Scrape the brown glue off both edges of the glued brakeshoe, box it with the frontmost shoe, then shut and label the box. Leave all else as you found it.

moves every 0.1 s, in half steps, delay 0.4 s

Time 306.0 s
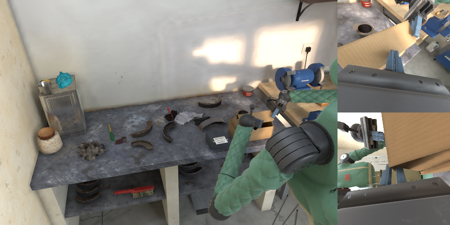C535 R651764603440528425493592540013e776708567 L626763596552550569580500440000e547786454

R529474536502500501496
R528452539504500501500
R517444537513498503495
R496458526526496506500
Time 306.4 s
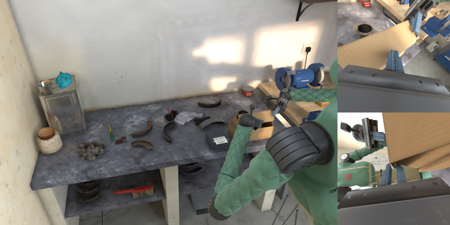C535 R653763606440528425493591540013e776707568 L626763596552550569580500440000e547786454

R474482512532494507500
R463488511537494508500
R463490511537494510500e483490514
R467488510537496510500
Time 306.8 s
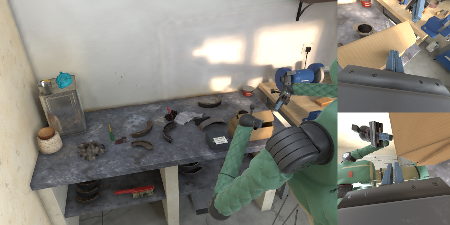C535 R659755616440531426492589544007e777703568 L626763597552550569580500440000e547786454

R467488510537496508504
R465488510539494509504 L500496498
R466490512539494509503
R466488512539496509503
